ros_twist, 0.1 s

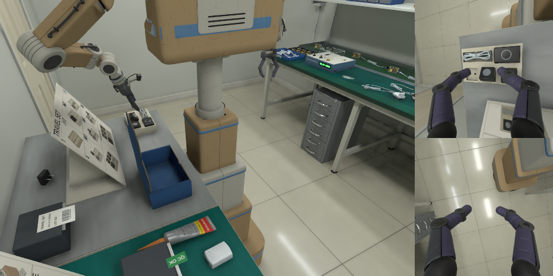R 295 -523 959, -33 12 -94, 25 97 4, 46, tips 0 -31 146, 0 31 146. L 239 266 975, 27 -33 -90, -96 1 -29, 50, tips 0 34 146, 0 -33 146. Base. Camera -838 402 1480, 75 -35 -56, -43 -90 -1

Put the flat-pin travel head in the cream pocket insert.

right_twist: {linear: {x: -0.003, y: -0.004, z: -0.002}, angular: {x: 0.00, y: 0.00, z: 0.00}}
right_gripper: {position: 0.045}
right_thumb: {thumb_x: 0.000, thumb_y: 0.000, thumb_z: 0.000}
right_index: {index_x: 0.000, index_y: 0.000, index_z: 0.000}
left_twist: {linear: {x: -0.007, y: -0.035, z: -0.034}, angular: {x: 0.92, y: -0.09, z: 0.25}}
left_gripper: {position: 0.050}
left_thumb: {thumb_x: 0.000, thumb_y: 0.000, thumb_z: 0.000}
left_index: {index_x: 0.000, index_y: 0.000, index_z: 0.000}
cmd_vel: {linear: {x: 0.000, y: 0.000}, angular: {z: 0.00}}
